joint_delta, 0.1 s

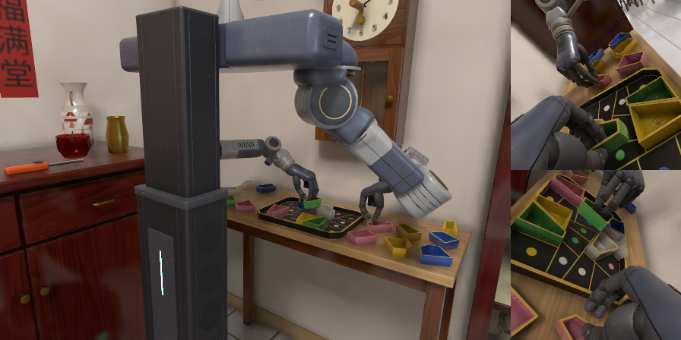R joints 41 51 -67 65 79 -73 -66, 543 -171 49, 1 0 -100, 24 97 0, 12, tips 15 33 125, 24 60 126, 6 61 126, -10 40 66, -22 39 60. L joints 41 49 -78 76 88 -59 -59, 510 54 71, 5 -21 -98, -22 95 -22, 0, tips 15 -40 124, 24 -54 125, 6 -55 125, -10 -42 56, -22 -42 51. Torso joints 596. Base. Camera -550 -532 452, 77 60 -22, 62 -79 1

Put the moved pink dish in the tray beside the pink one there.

R500496500494499501501501t500500500i500500500m500499500r500500499l500500500 L520483486520470521516500t502486495i498507497m500507497r500500500l501501501 B500500500
